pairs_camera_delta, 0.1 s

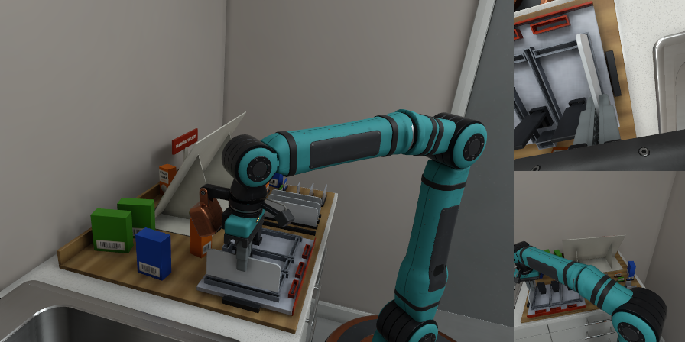R -29 190 772, -6 93 36, -30 32 -90, 3. Base. Camera 554, 6 -93 -36

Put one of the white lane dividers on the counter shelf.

position x=+0 y=+3 z=+2 rotation rx=+0.1 ry=+0.1 rz=+0.0 grip=-3 | base forward=+0 left=+0 turn_left=+0.0
